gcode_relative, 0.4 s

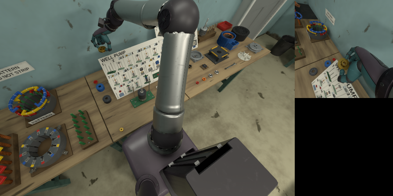R 619 43 318, -16 22 -96, 80 60 0, 24, tips 16 20 107, 16 73 108, 6 45 63, -10 43 56, -22 42 51. Base. Head -31 60. Camera 0 119 779, 43 -25 -87, -51 -86 0

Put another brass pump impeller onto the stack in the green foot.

G91 G1 X-43.6 Y-22.6 Z-14.3 A-0.1 B-0.2 C16.7 S9.5
